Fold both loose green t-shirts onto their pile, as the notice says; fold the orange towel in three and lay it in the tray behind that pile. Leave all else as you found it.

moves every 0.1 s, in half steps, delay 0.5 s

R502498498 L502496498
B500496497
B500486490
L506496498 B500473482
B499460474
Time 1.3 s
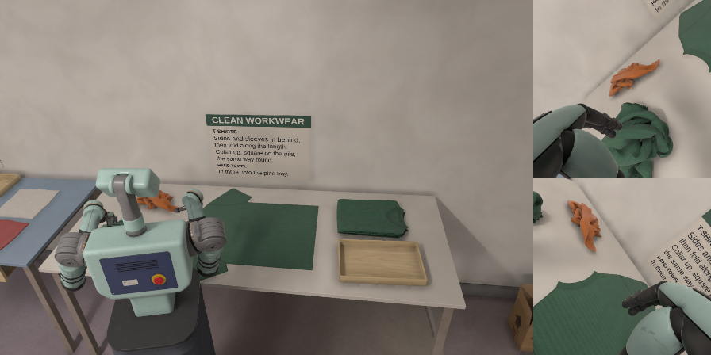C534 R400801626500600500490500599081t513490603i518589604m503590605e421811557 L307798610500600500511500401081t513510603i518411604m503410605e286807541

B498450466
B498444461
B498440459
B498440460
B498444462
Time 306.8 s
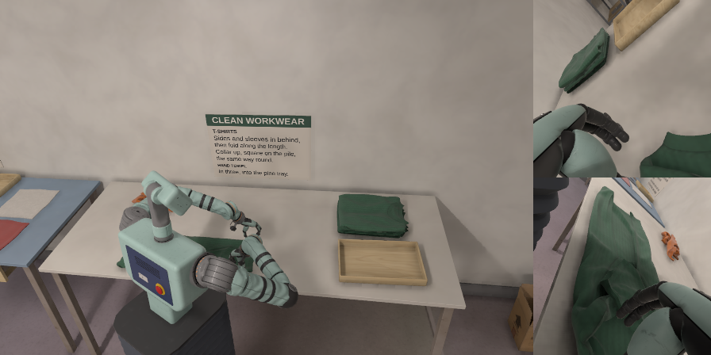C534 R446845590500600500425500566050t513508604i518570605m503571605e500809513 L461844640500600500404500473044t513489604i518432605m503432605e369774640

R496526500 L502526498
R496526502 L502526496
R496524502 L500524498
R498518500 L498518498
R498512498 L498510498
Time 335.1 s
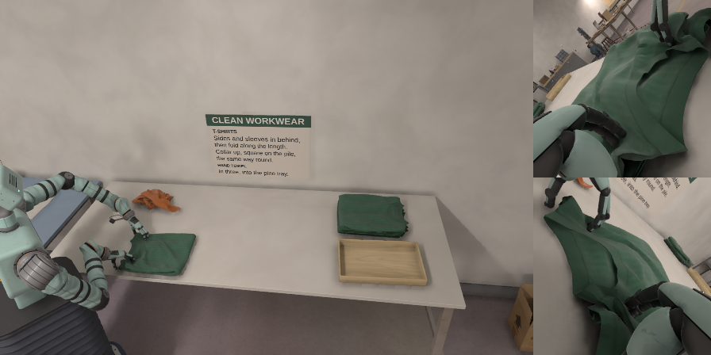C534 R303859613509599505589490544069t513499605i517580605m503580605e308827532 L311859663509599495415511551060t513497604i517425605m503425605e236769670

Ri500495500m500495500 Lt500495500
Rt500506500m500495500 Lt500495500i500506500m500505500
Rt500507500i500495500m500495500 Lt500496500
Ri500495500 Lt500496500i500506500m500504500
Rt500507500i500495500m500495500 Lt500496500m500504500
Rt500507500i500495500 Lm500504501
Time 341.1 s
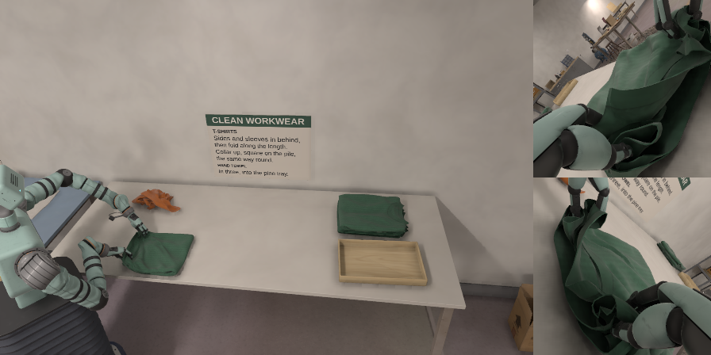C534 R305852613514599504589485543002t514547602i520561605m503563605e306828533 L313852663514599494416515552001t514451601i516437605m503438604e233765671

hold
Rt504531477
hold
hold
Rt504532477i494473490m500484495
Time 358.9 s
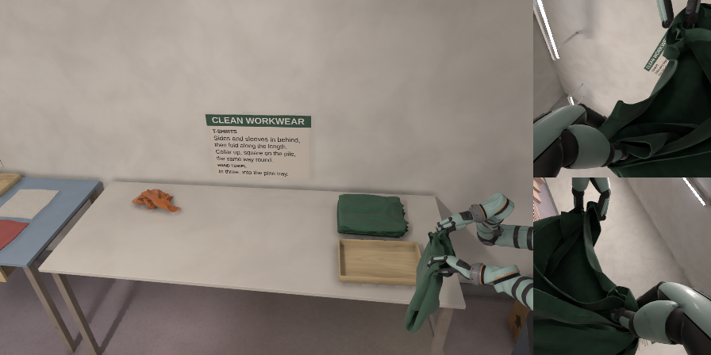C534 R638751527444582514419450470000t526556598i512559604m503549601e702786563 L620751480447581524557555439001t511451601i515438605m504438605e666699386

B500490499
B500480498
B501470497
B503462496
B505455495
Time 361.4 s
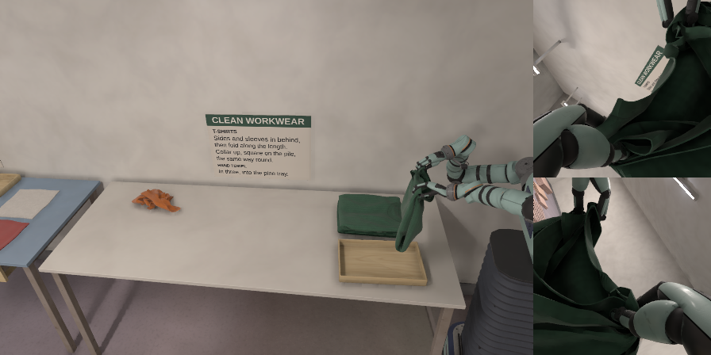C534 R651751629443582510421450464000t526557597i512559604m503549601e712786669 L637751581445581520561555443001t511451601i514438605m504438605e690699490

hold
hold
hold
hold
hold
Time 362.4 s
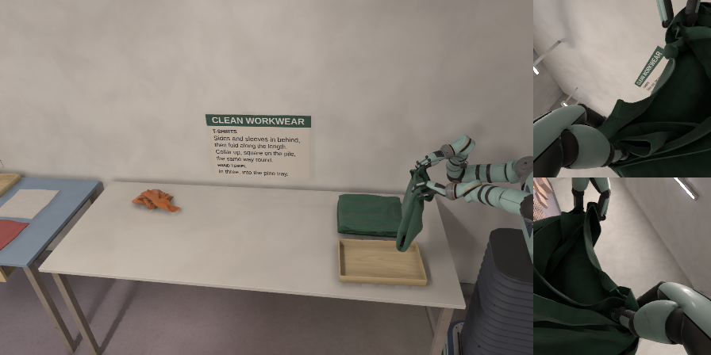C534 R651751629443582511421450464000t526557597i512559604m503549601e712786671 L636751581446581520561555443001t511451601i514438605m504438605e689699491

hold
hold
hold
hold
hold
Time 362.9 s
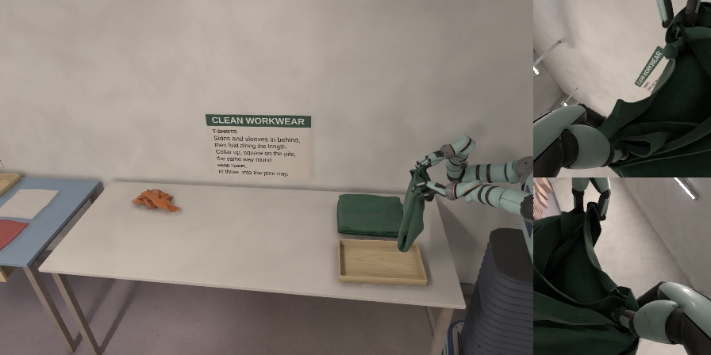C534 R651751629443582511421450464000t526557597i512559604m503549601e712786671 L636751581446581520561555443001t511451601i514438605m504438605e689699491

hold
B503497501
B512490505
B523481511
B530475514
B529475514
B522482510
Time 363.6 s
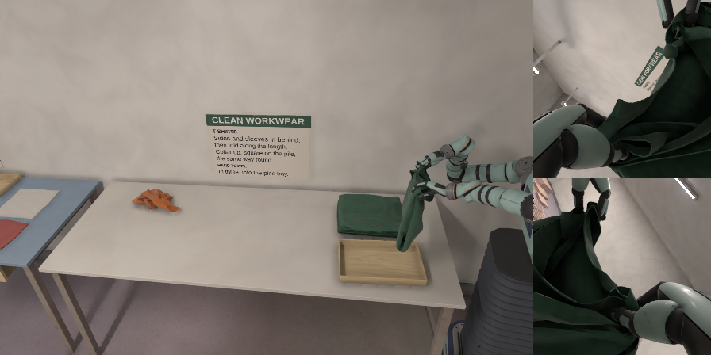C534 R651751629443582511421450464000t526557597i512559604m503549601e712786671 L636751581446581520561555443001t511451601i514438605m504438605e689699492

hold
hold
hold
hold
hold
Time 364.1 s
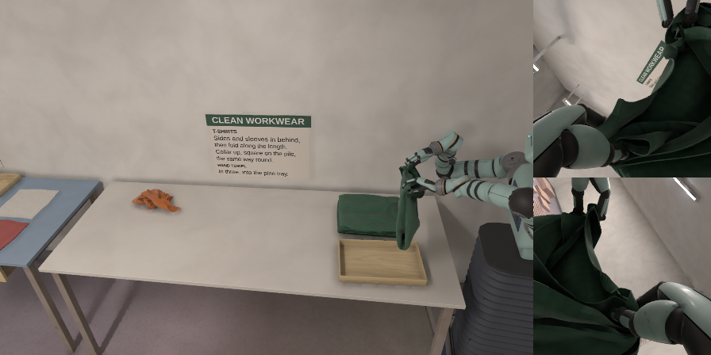C534 R638752640443582508422450461000t526557597i512559604m503549601e698786683 L625752592445582517564554445001t511451601i514438605m504438605e683699503

Rt493521483
hold
hold
hold
hold
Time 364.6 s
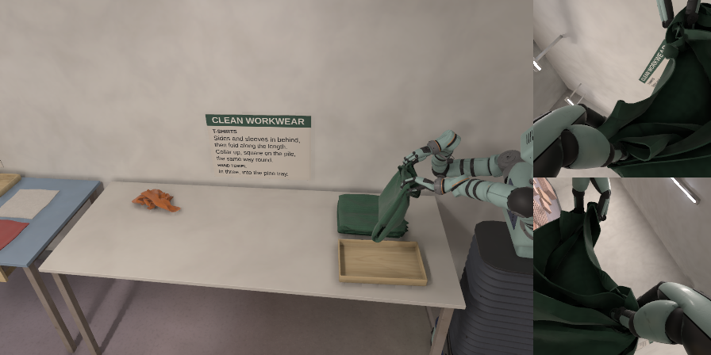C534 R640750637442581509423450460000t526557597i512559604m503549601e697786683 L627750588444581518563556446001t510451601i514438605m504438605e683699503

hold
hold
hold
L500498502
hold
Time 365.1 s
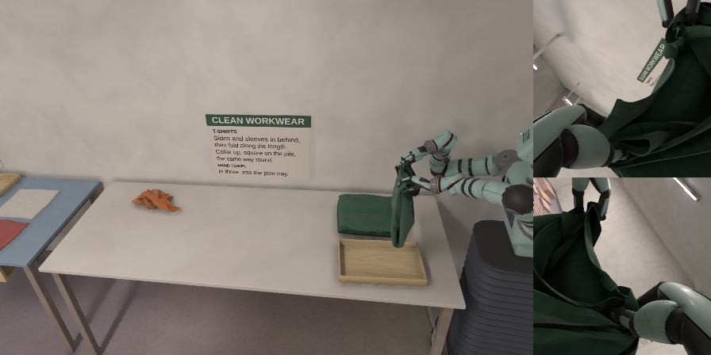C534 R638751639443582508423450460000t526557597i512559604m503549601e697786683 L626751590445581518563555446001t511451601i514438605m504438605e683699503

hold
R504496498
hold
hold
hold
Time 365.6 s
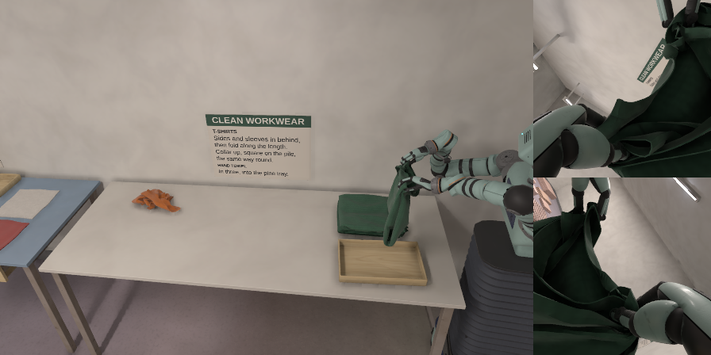C534 R638751639443582508423450461000t526557597i512559604m503549601e697786683 L625751591445581518563555446001t511451601i514438605m504438605e683699503

hold
hold
hold
hold
hold
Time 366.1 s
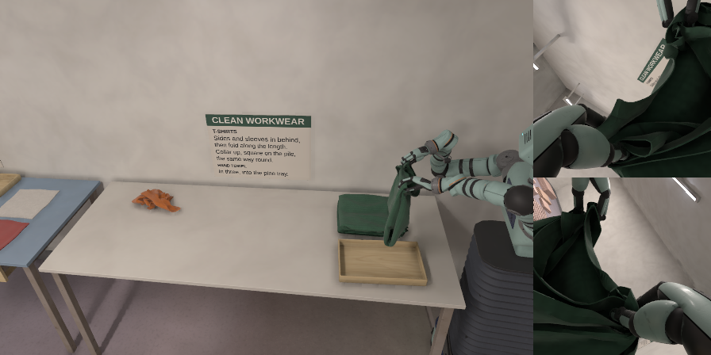C534 R638751639443582508423450461000t526557597i512559604m503549601e697786683 L625751590445581518563555446001t511451601i514438605m504438605e683699503

hold
hold
hold
hold
hold
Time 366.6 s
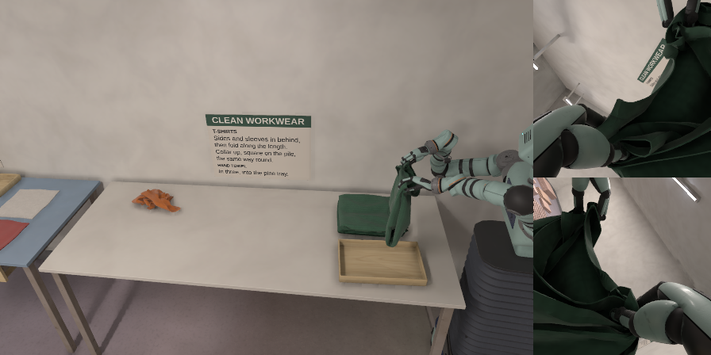C534 R638751639443582508423450461000t526557597i512559604m503549601e697786683 L625751590445581518563555446001t511451601i514438605m504438605e683699503

hold
hold
hold
hold
hold
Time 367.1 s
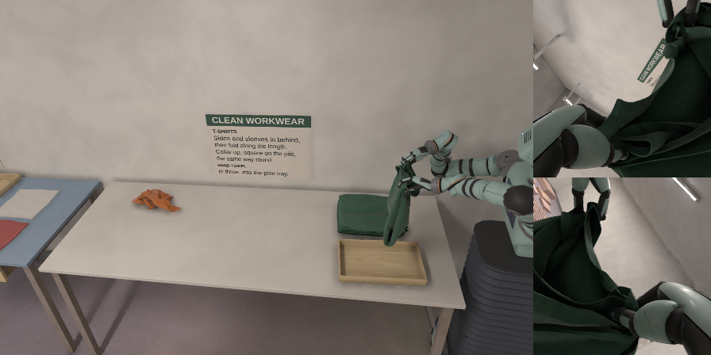C534 R638751639443582508423450461000t526557597i512559604m503549601e697786683 L625751590445581518563555446001t511451601i514438605m504438605e683699503

hold
hold
Le479526487
L504498500e463550474
Le461558474
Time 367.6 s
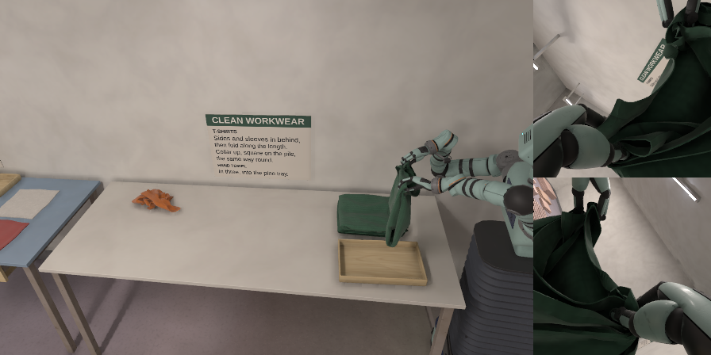C534 R638751639443582508423450461000t526557597i512559604m503549601e697786683 L625751590445581518563555446001t511451601i514438605m504438605e683699503

Le463560478
Le465560480
Le467560484
Le467562488
R495496512 L495498512e464556506
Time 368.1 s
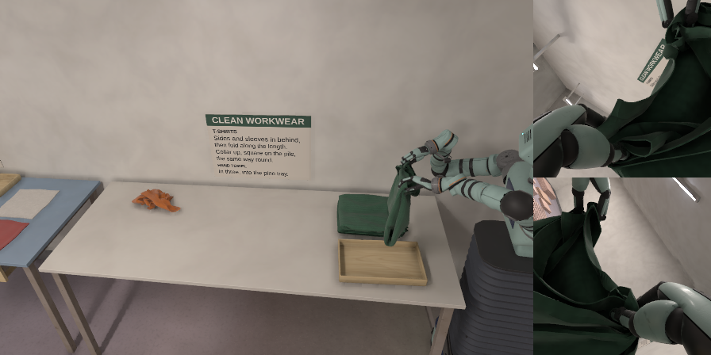C534 R638751639443582508423450461000t526557597i512559604m503549601e697786683 L626751591445581518563555446001t510451601i514438605m504438605e679704500

R476498537500498502500 L478500537500498504500e460536536
R463502558502498504500 L467500556502496506500e461520558
R458502568502498506500 L462500566
R458500568500498506500 L464500566502498506500
R460500564502496506500 L465500562502498508500
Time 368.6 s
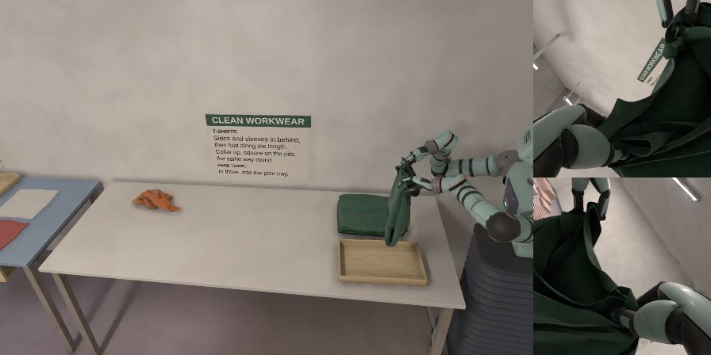C534 R638751639443582508423450460000t526557597i512559604m503549601e698786684 L625751591445581518564555446001t510451601i514438605m504438605e668723496

R461500562 L465498560502496506500
R459500560502498506500e502502502 L465498560502496506500
R459498560e498500498 L465498560502498506500
R459500562502498506500 L465500560502498506500
R459500562502498506500 L463498560504498508500
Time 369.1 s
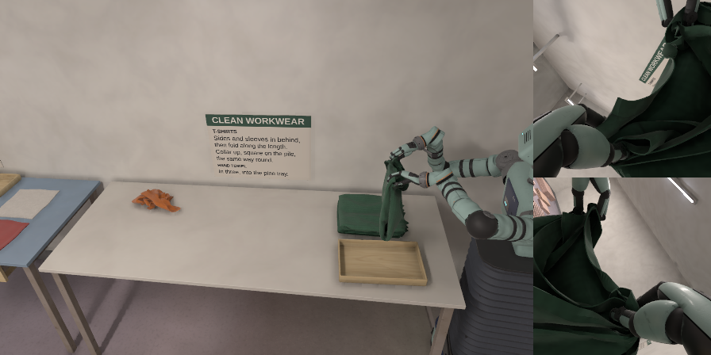C534 R628752653440580507425448459000t526557597i512558604m503549601e701789686 L616752604442580517563557447001t510451601i514438605m504438605e660726509

R461500560502498506500 L465498562504498508500
R461500560502498506500 L465500560502496508500e502512576
R459506560501498510500 L465508560501496512500
R461512560501496512500 L467510560503498514500
R461514560503496514500 L467512560503496516500
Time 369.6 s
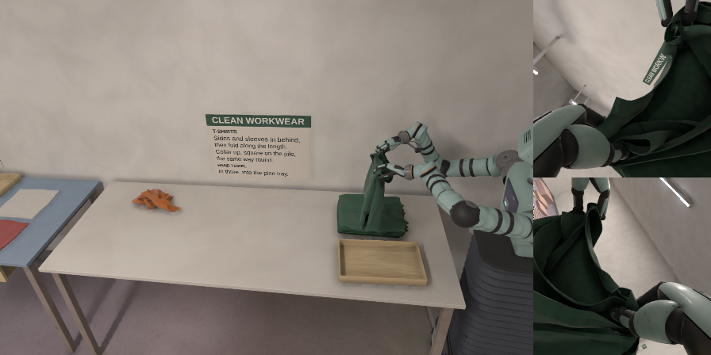C534 R614753673436577506430445455000t526557597i512558604m503549601e702787688 L604753623438577515562560450001t510451601i514438605m504438605e655731531

R459512558503498514500 L467512560503496516500
R459514558503498512500 L467512560503496516500
R461510556503498512500 L469510556503498514500
R467508550501498512500 L473508551503498514500
R472508543501498510500 L476506545501498514500
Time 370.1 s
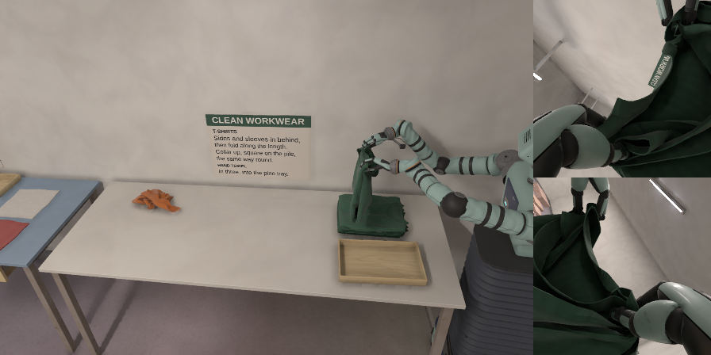C534 R603755689431573504435441453000t526557597i512558604m503549601e700784689 L594755638433572515559565453001t510451601i514438605m504438605e656735548

R483520525 L488516527
R496538506502500500500t493520484 L502530506502500504500
R500546494500500496500 L506542494502500500500
R503546490 L507546490500500496500
R515542491500500494500 L517542491500500494500
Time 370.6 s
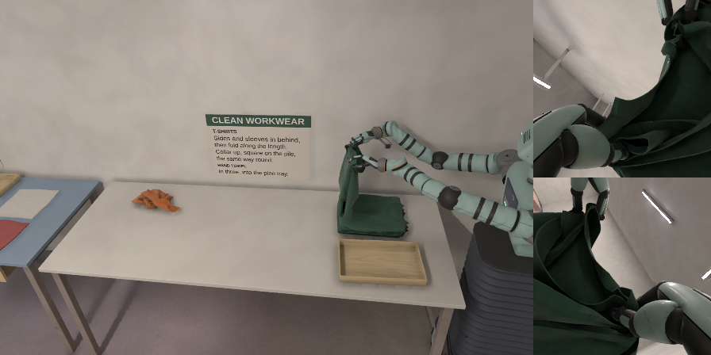C534 R590760707423563503444434449000t526557597i512558604m503549601e695772687 L583761656424563513553573456001t510451601i514438605m504438605e668748578

R530534494499500490500 L531534492498500492500
R538528494499500488500 L538528492499500488500e474490467
R540526492499500488500 L541528490499500488500
R538528492499500488500 L541528490499500488500
R536528494499500486500 L539528490499500486500
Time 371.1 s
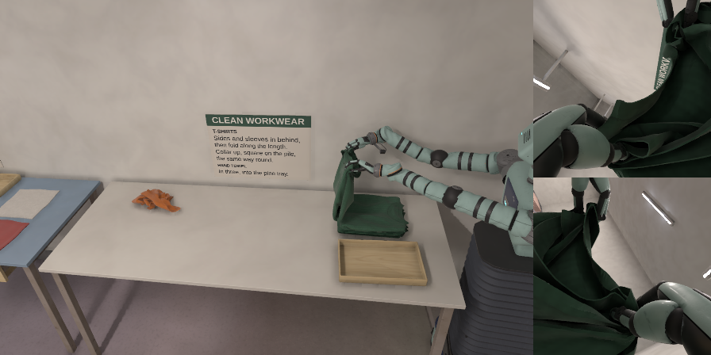C534 R588771709423564503444434449000t526557597i512558604m503549601e695774686 L582771659424563513553573457001t510451601i514438605m504438605e672755583

R542532492499500486500 L543532490499500486500
R549534491497500486500 L549534491499500486500
R552534493497500486500 L553536491497500484500
R554534493499498484500e532532506 L555536491497500484500
R555536491499498484500 L553536491499500484500
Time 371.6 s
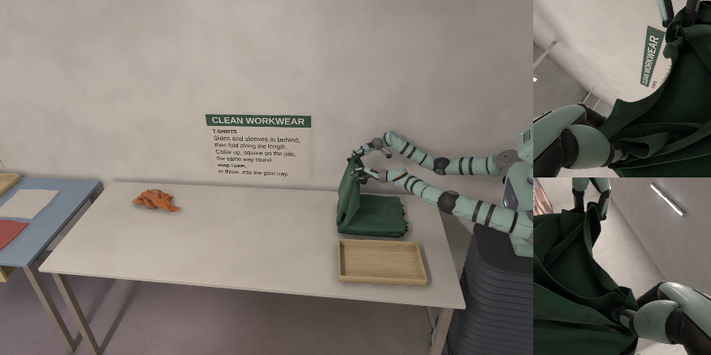C534 R597781708430571502437440450000t527557597i512558604m503549601e702786689 L591781658430570512560567456001t510451601i514438605m504438605e665754574

R551536491497500484500 L551536491499500484500e496510494
R546536493497500486500 L548536493497500486500e500510498
R542536492497498488500 L542536492499498488500e502516502
R540536494499498490500 L540536492499498490500
R540536494499500490500 L540538492499500490500
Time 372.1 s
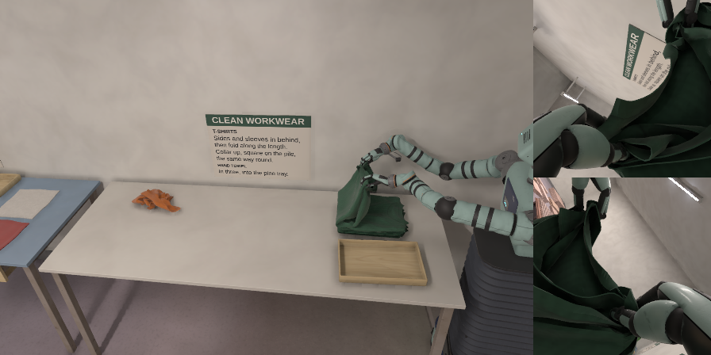C534 R610791707441580502430449450000t527557597i512558604m503549601e711797692 L604792657441580511568557455001t510451601i514438605m504438605e661757568

R540536494499500490500 L540538494499500488500
R538536492499500490500 L538536494499500490500
R538536492499500488500 L540536492499500490500
R540536494499500488500 L538536492499500490500e502516500
R536534494498500492500 L534534494499500490500
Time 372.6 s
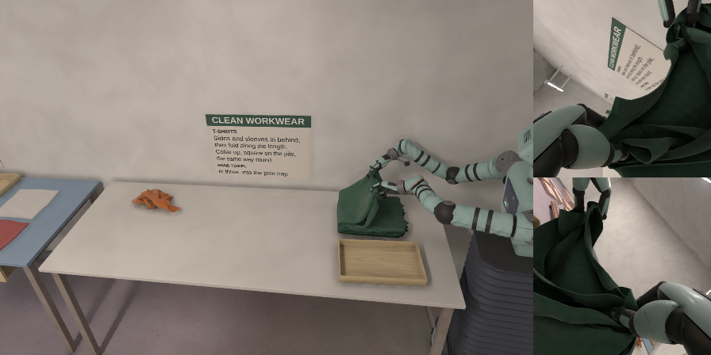C534 R622803705451587500424457451000t527557597i512558604m503548601e721804694 L616803655450586510575548455001t510451601i514438605m504438605e660761566

R532530496498500494500 L532530496
R530528496500500494500 L530528496500500494500
R528528496500500494500 L530530494500500494500
R528528494 L530528494498500496500
R530528496498500496500 L530528496498500496500
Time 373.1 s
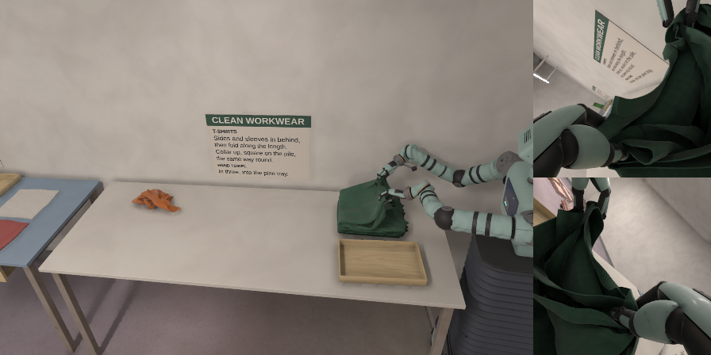C534 R634815704460592499420465452000t527557597i512558604m503548601e733811694 L628815654460591509579539454001t510451601i514438605m504438605e661768566

R530528496498498494500e519514489 L530528496500500494500
R528528496e517512489 L528528496500500494500
R520518497500500496500 L520518495
hold
hold
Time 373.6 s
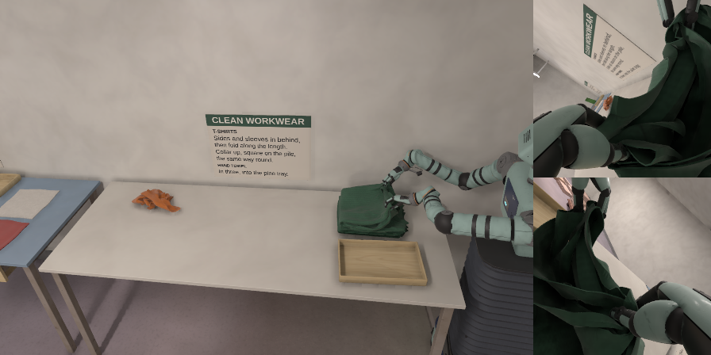C534 R641823704464593499418468452000t527557597i512558604m503548601e739814694 L635823653464593508581535453001t510452601i514438605m504438605e662772566

hold
hold
hold
R500496498 L500498496
hold
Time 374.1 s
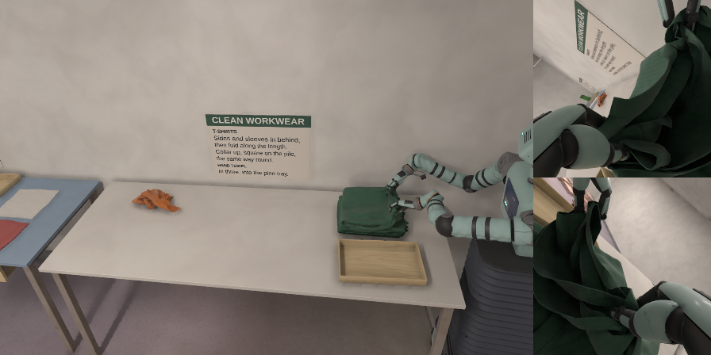C534 R647830703467594498418470452000t527557597i512558604m503548601e744817692 L641830653467594508582533453001t510452601i514438605m504438605e663776566

R500496496
L502496496
hold
hold
R510508497 L510508495
R518518495 L518520493
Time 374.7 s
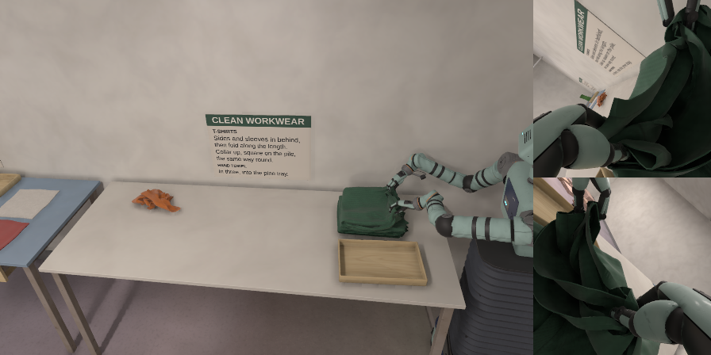C534 R647830703467594498418470452000t527557597i512558604m503548601e743817692 L641830653467594508582533453001t510452601i514438605m504438605e663776566

R522522493 L522522493e506512506
R522524493 L522522493
R520524493 L520524493
R520520493 L518522493
R512510495 L512512495
